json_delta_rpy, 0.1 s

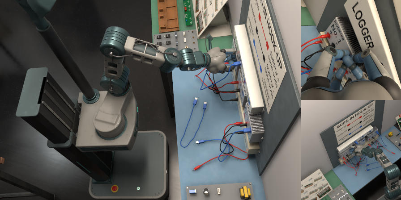R 639 206 258, 78 30 -55, 45 -88 15, 0, tips 0 -19 156, 0 0 146, 0 -17 132, -11 0 153. Base. Camera 469 -579 1377, -15 48 -87, 99 3 -16

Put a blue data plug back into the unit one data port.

{}
